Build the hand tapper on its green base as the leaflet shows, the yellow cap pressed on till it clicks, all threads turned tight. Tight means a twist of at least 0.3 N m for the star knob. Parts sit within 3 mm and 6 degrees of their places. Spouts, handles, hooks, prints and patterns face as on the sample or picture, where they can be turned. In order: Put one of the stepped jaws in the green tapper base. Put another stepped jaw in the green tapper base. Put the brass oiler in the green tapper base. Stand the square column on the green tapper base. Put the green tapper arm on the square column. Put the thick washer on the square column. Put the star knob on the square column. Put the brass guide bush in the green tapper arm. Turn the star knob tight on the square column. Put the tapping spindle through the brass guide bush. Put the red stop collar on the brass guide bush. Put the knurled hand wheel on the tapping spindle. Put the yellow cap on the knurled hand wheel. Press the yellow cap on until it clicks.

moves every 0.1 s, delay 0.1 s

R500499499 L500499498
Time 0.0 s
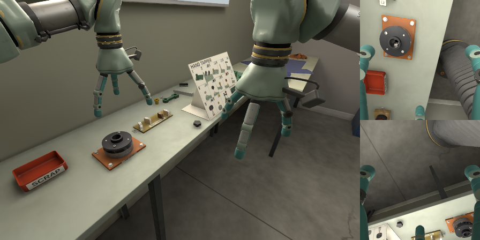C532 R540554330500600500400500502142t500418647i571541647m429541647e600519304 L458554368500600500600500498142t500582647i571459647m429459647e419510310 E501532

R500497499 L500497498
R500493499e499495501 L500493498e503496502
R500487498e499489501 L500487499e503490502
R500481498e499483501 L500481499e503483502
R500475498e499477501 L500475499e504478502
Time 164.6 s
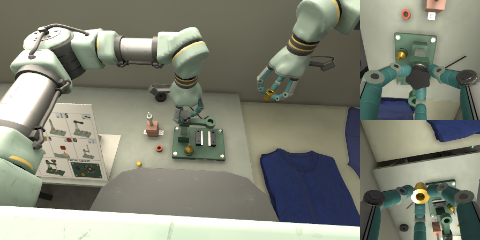C556 R573599347500600500432500427024t500480646i518510646m483510646e621528296 L504614336500600500468500595029t500522646i519488646m479490646e434553333 E503556

Ri487492494m515491492 L498497498500572500500e500484501
L498497497500572500500
L497497497500573500500t500476487i472519480m531513480
L498497498500573500500
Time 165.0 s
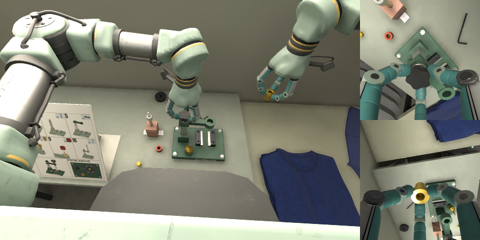C556 R573599347500600500432500427024t500480646i518510646m483509646e621528296 L504615336500600501548500588029t500522646i519488646m479490646e434547333 E503556

L498497498500573500500
L498497498500572500500
L498497499500572500500
L498497499500573501500
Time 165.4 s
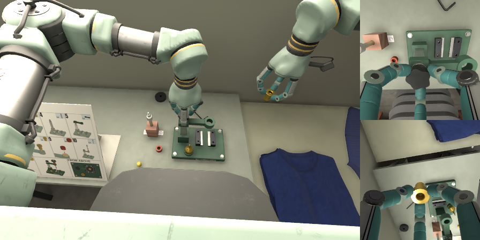C556 R573599347500600500432500427024t500480646i518510646m483509646e621528296 L504615336500600500597500523029t500522646i520488646m480489646e435541332 E503556

L498497499500573501500
L498497499500573501500
L497497499500572500500
L498497500500572500500
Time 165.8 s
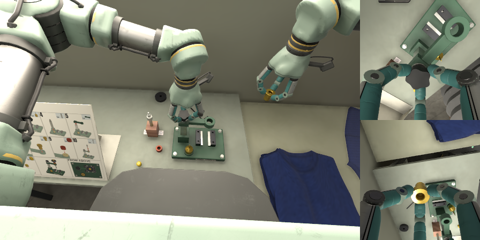C556 R573599347500600500432500427024t500480646i518510646m483509646e621528296 L504615335500600500582500443029t500522646i520488646m480489646e437536332 E503556

L498497500500572500500i472520480m531513481
L498497500500573500500
L499497499500573500500
L499497500501573500500
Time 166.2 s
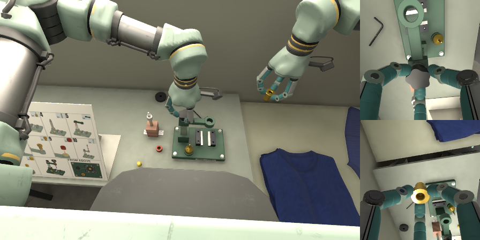C556 R573599347500600500432500427024t500480646i518510646m483509646e621528296 L504615336500600500513500401029t500522646i520489646m480489646e438531332 E503556

L500497499501573500500
L499497500501573500500
L499497499500569500500
L499497499500549500500
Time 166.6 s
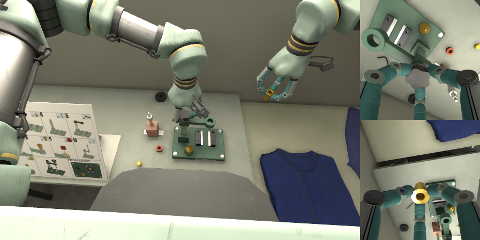C556 R573599347500600500432500427024t500480646i518510646m483509646e621528296 L504615336500600500435500424029t500522646i521489646m480489646e440528331 E503556

L499497499500527500500
hold
hold
hold
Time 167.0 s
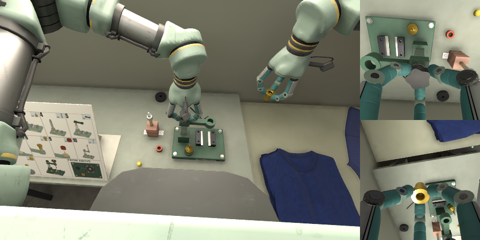C556 R573599347500600500432500427024t500480646i518510646m483509646e621528296 L504615336500600500413500450029t500522646i521489646m480489646e440527330 E503556

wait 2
Lt500481491i477515486m524510487
L500498498501496500500t500494498i492505497m509504497
L500498498501477500500t500501500i501500500m499500500
L500498498501454500500t500502500i501499500m498499500
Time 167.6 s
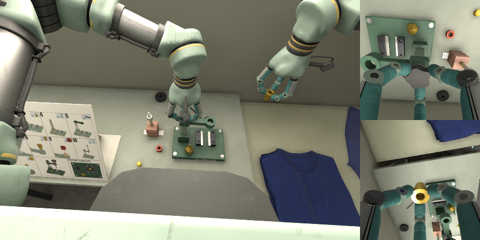C556 R573599347500600500432500427024t500480646i518510646m483509646e621528296 L504615336500600500417500445032t500524647i522489646m479488646e440527331 E503556

L499499498500437500500t500502499i502498499m497499499e495515503
L499499499500429499500t500503499i503498499m497498499
L498499499500428499500t500506500i505496500m496497500
L498499499500427499500i504497501
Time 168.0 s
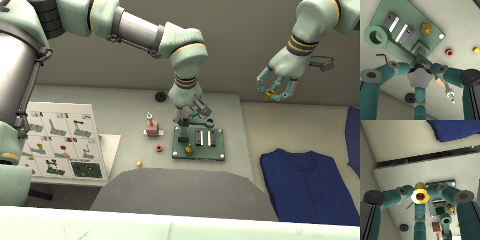C556 R573599347500600500432500427024t500480646i518510646m483509646e621528296 L504615336500600500477500403040t500528646i525486646m476486646e438531332 E503556

L498499499500427500500i502498501
L499499499500427500500
L499499499500427500500
L499499498500428499500
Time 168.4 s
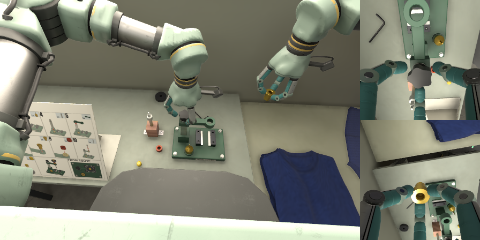C556 R573599347500600500432500427024t500480646i518510646m483509646e621528296 L504614336500600500557500418045t500531646i527484646m474485646e437535332 E503556

L498499498500428499500
L498499499500428500500
L498499499500427500500
L499499499500427500500
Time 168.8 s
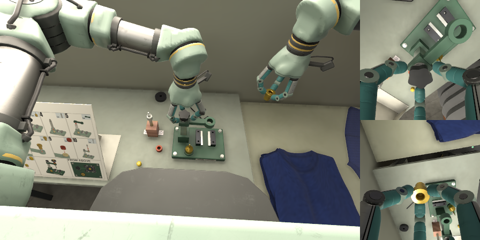C556 R573599347500600500432500427024t500480646i518510646m483509646e621528296 L504615336500600500599500487045t500531646i527484646m474485646e436539332 E503556

L499499498501427500500
L499499498500427500500
L499499498500427500500
L499499499500428499500
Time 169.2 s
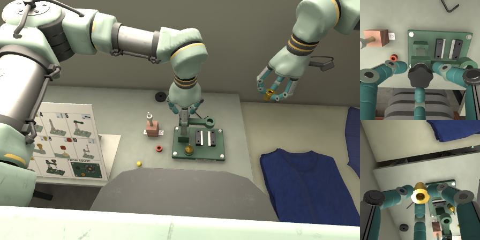C556 R573599347500600500432500427024t500480646i518510646m483509646e621528296 L504615336500600500575500566045t500531646i527484646m474485646e435545333 E503556

L499499499500428500500
L499499499500428500500
L499498499500427500500e500522500
L499499499501427500500
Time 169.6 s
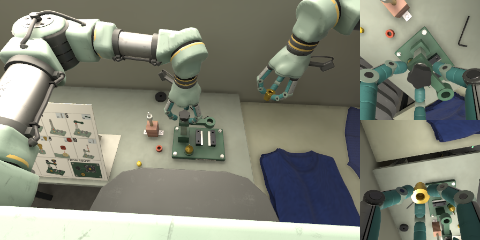C556 R573599347500600501432500427024t500480646i518510646m483509646e621528296 L504614336500600500502500600045t500531646i527484646m474485646e434551333 E503556

L499499499501427500500
L499498498500428500500
L499498499500428500500
L499499498500428500500e502525497
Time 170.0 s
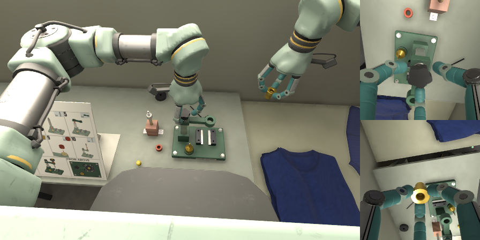C556 R573597347500600501432500427024t500480646i518510646m483509646e621527296 L504613336500600500427500569045t500531646i527484646m474485646e434556333 E503556

L499499499500427500500
L499499499500431499500
L499500499500450499500
hold
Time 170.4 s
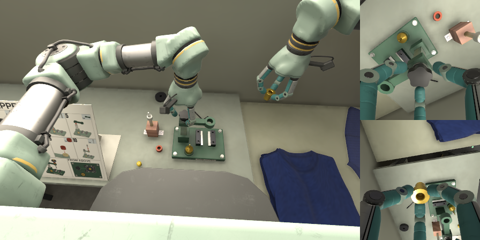C556 R573599347500600500432500427024t500480646i518510646m483509646e621528296 L504615336500600500400500497045t500531646i527484646m474485646e435566331 E503556

hold
Lt500496500i497502500m502502500
Li496502500m503502500
Lt500495500i496502500
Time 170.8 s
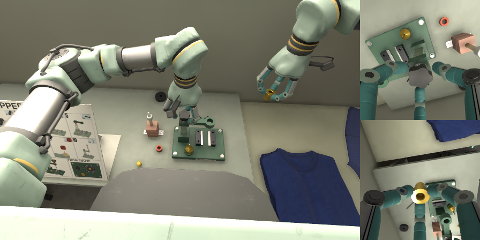C556 R573599347500600500432500427024t500480646i518510646m483509646e621528296 L504615336500600500401500490041t500528646i525486646m475486646e435567331 E503556

Lt500495500i496502500m503502500
Lt500496500i496502500m503502500
Lt500496500i496503500m503502500
Lt500501500i501500500m503502501
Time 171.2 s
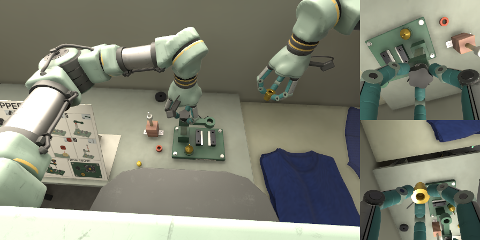C556 R573599347500600501432500427024t500480646i518510646m483509646e621528296 L504614336500600500400500490034t500525647i523487647m478488647e435567331 E503556

Lt500496499i494504498m504502499
Lt500486494i482511491m516509492
Lt500480491i475514486m522512487
L498499499500503500500i477514487m521512488
L498498499501523500500
L498498499501546500500i479514488
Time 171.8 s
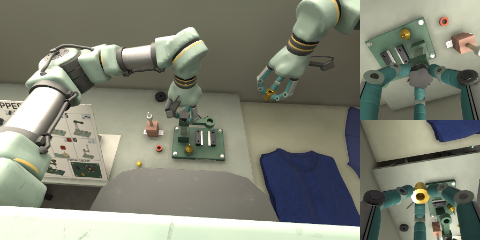C556 R573599347500600500432500427024t500480646i518510646m483509646e621528296 L504615336500600500400500496030t500522646i520487646m480488646e435566331 E503556

L499498499501564500500t500483492
L499498499500570501500t500482491i477515486m521513487
L499498499500572501500i477515487
L499498499500572500500t500479490i474516484m524515485
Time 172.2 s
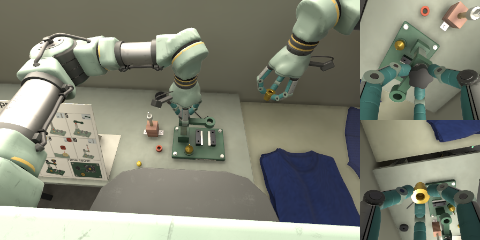C556 R573599347500600500432500427024t500480646i518510646m483509646e621528296 L504615336500600500425500566030t500522646i520488646m480488645e434559332 E503556

L499498499500572500500t500477488i472518482m526517483
L498498499500572500500t500476487i471519480m527517481
Ri487491493m516492491 L499498499500573500500
L499498499500573500500e501484501
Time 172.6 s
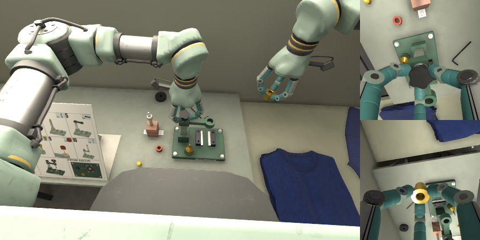C556 R573599347500600500432500427024t500480646i518510646m483510646e621528296 L504615336500600500498500600029t500522646i520488646m481488645e434551333 E503556

L499498499500573500500
L499498498500573500500
Rt500511496i486492493m514491492 L499498498500573500500
L499497498500572500500
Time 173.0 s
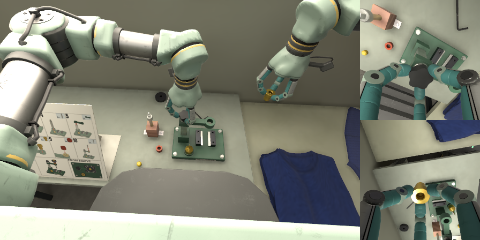C556 R573599347500600500432500427024t500480646i519510646m484510646e621528296 L504615336500600500573500568029t500522646i520488646m481488645e435546333 E503556

L499497499500572500500
L499497499500572500500
L498497499500573500500m527518482
L498497498500573500500
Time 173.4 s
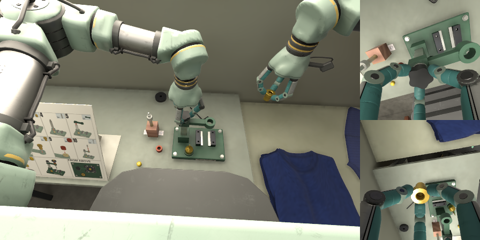C556 R573599347500600500432500427024t500480646i519510646m484509646e621528296 L504615336500600500600500492029t500522646i520488646m481488645e436539332 E503556

L498497498500573500500
L499497498500573500500
L499497499500572500500
L499497499500572500500
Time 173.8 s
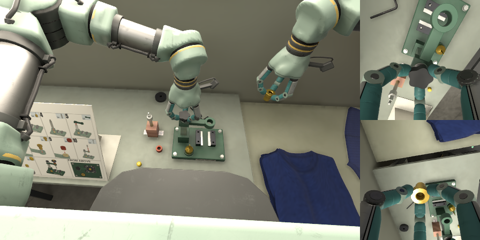C556 R573599347500600500432500427024t500480646i519510646m484509646e621528296 L504615336500600500560500420029t500522646i520488646m481488645e437534332 E503556

L499497498500572500500
L499497498500573500500
L499497498500573501500
L498497499500573501500
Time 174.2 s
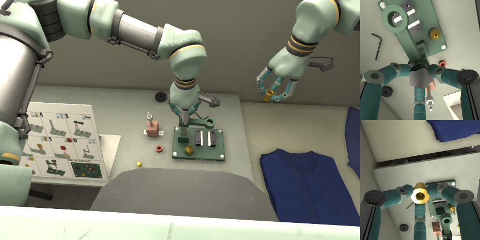C556 R573599347500600500432500427024t500480646i519510646m484509646e621528296 L504615335500600500481500402029t500522646i520488646m481488645e439530331 E503556

L498497499500573500500i472520480m526519481
L498497499500569500500
L498497499500550500500
hold
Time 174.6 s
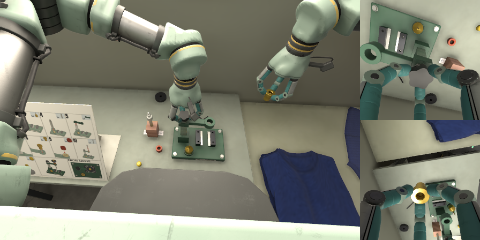C556 R573599347500600500432500427024t500480646i519510646m484509646e621528296 L504615336500600500418500443029t500522646i520488646m480489645e440527331 E503556

Lt500481491i478517487m520515488
Rt500512494i486493493m513491493 Lt500483492i481515488m518514489
hold
L499497498t500480491i477517486m521516487
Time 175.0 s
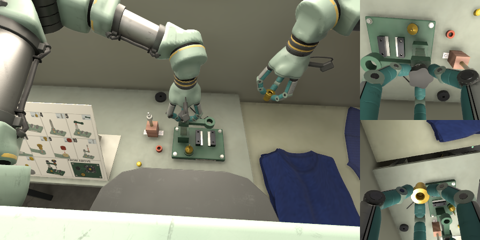C556 R573599347500600500432500427024t500480646i518510646m483509646e621528296 L504615336500600500413500450030t500523646i520488646m480489645e440527330 E503556

Lt500489496i488509494m511508494
L499498498t500499500i499500500m501500500
L498499498501488500500t500501500i501499500m499499500
L498499498501466500500t500502500i502499500m498499500
L498499498500444500500t500504499i503499499m497499499e495512502
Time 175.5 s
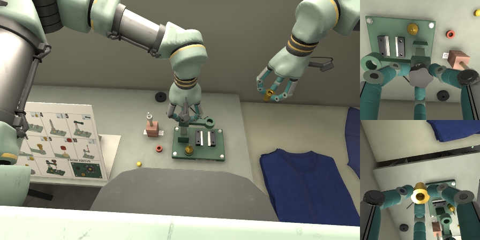C556 R573599347500600500432500427024t500480646i518511646m483509646e621528296 L504615336500600500417500445034t500524647i522487647m479487646e440527331 E503556

L499499499500432499500t500505500i504498500m496498500
L499499499500428499500t500505500m495498500
Rt500511495i487491493m515492492 L499499499500428499500
L499499499500427500500m498499501
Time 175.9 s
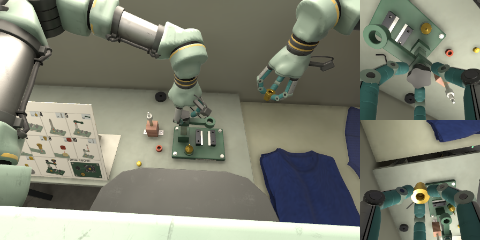C556 R573599347500600500432500427024t500480646i518511646m483509646e621528296 L504615336500600500477500403043t500530646i526485646m474485646e439530331 E503556

L499499499500427500500
L499499499500427500500
L499499498501428500500
L498499498501428500500
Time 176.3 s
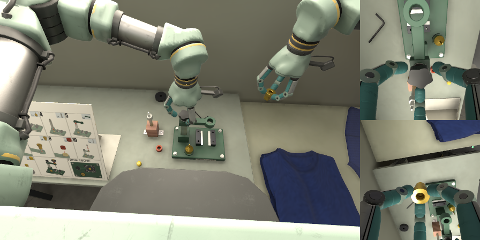C556 R573599347500600501432500427024t500480646i518510646m484509646e621528296 L504615336500600500557500418045t500531646i526485647m473484647e437534332 E503556

L499499498501428499500
L498499499500427499500
L499499499500427499500e496521502
L499499499500427500500
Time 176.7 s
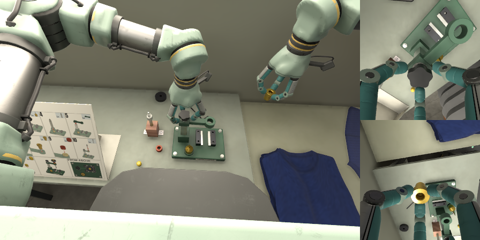C556 R573599347500600500432500427024t500480646i518510646m484509646e621528296 L504615336500600500599500487045t500531646i526485647m473484647e436539332 E503556

L499499499500427500500
L499499499500427500500
L499499498500428499500
L499498498500428500500
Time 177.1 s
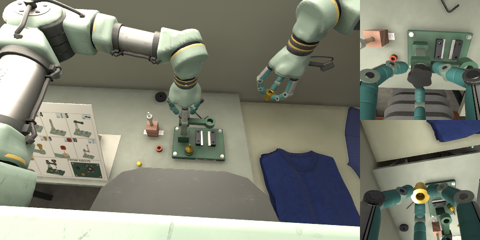C556 R573599347500600500432500427024t500480646i518510646m484509646e621528296 L504615336500600500575500566045t500531646i526485647m473484647e435546333 E503556

L499498499501428500500
L499499499500427500500
L499499499501427500500
L499499498500427499500
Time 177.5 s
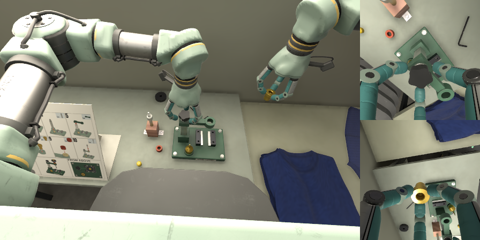C556 R573599347500600500432500427024t500480646i518510646m484509646e621528296 L504615336500600500502500600045t500531646i526485647m473484647e434552333 E503556

L499499499500428500500
L498499499500428500500
L498499499500428500500e503525498
L499499498500427500500
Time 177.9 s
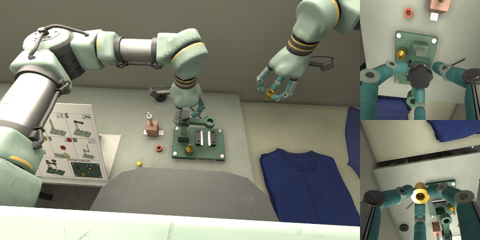C556 R573599347500600500432500427024t500480646i518510646m484509646e621528296 L504615336500600500427500569045t500531646i526485647m473484647e434559332 E503556

L499499498500427499500
L499499499500440500500
L499499499500462500500
hold
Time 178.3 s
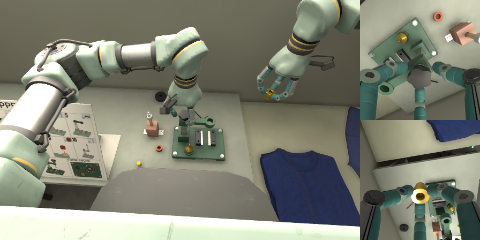C556 R573598347500600501432500427024t500480646i518510646m484509646e621528296 L504615336500600500400500498045t500531646i526485647m473484647e435566331 E503556

hold
Lt500495500i496503500m505503500
hold
Lt500495500i496503500
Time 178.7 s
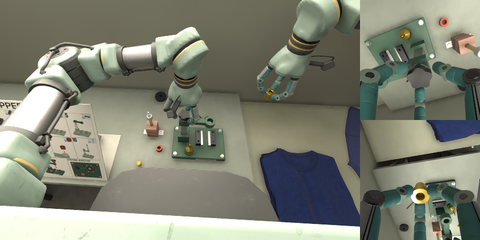C556 R573598347500600501432500427024t500480646i518510646m484509646e621528296 L504615336500600500401500489041t500528646i525486647m475485647e435566331 E503556

Lt500495500i495502500m505503500
Lt500501500i495502500m505503500
Lt500501500i499500500
Lt500494498i493504497m507504497
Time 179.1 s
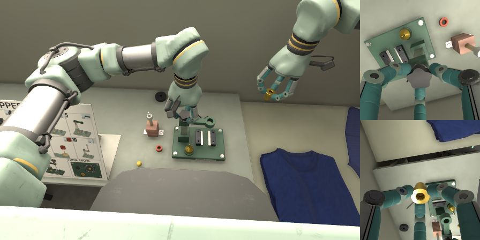C556 R573598347500600500432500427024t500480646i518510646m484509646e621528296 L504615336500600500401500490034t500527647i521488647m479488647e435566331 E503556

Lt500483493i481511489m519511489
Lt500479491i476513486m523513486
Lt500481492i477512487
L499498499501513500500
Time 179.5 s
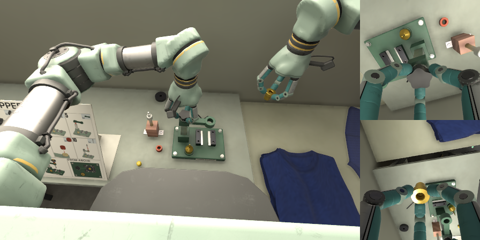C556 R573598347500600500432500427024t500480646i518510646m484509646e621528296 L504615336500600500401500490030t500524646i520489646m480488646e435566331 E503556

L499498499501535500500
L499498499500556500500
L499498499500568500500
L499498499500571500500
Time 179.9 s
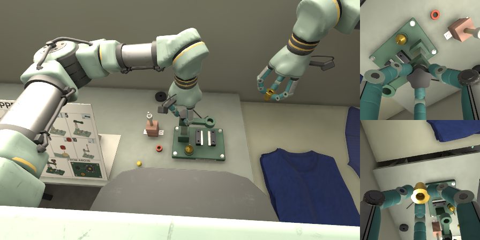C556 R573598347500600500432500427024t500480646i518510646m484509646e621528296 L504615336500600500408499539030t500524646i520489646m480488646e435561332 E503556

L499498498500572500500t500480491i474512486m525515485
L499498498500572500500t500478489i471514483m528516482
L499498498500573500500t500475487i469515480m530518479
L499498499500573500500
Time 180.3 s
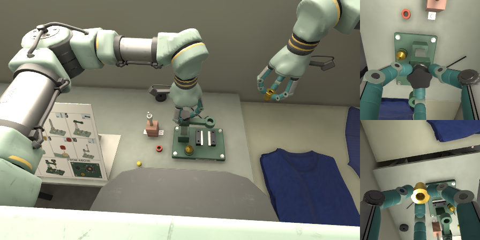C556 R573598347500600500432500427024t500480646i518510646m484509646e621528296 L504615336500600501467499595029t500523646i520490646m480489646e434553333 E503556

L499497499500573500500e501483501
Ri486493494m514491493 L499497498500572500500t500476488
L499497498500572500500
L498497498500572500500
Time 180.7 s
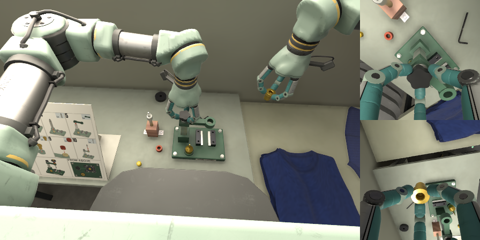C556 R573599347500600500432500427024t500480646i518511646m483509646e621528296 L504615336500600500548500588029t500523646i520489646m480489646e434548333 E503556

L498497498500573501500
L498497498500573500500
L499497499500573500500i469514481m531517479
Ri487491494m515491492 L499497499500572500500
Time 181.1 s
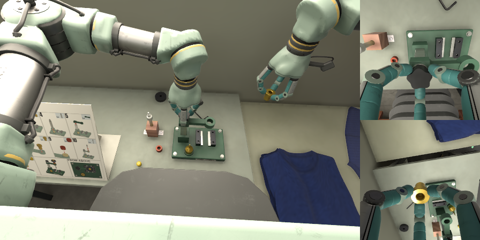C556 R573599347500600500432500427024t500480646i518511646m483509647e621528296 L504615335500600500597500523029t500523646i520489646m480489646e435541332 E503556

L499497499500572500500
L498497499501573500500
L498497499500573500500
L498497498500573500500
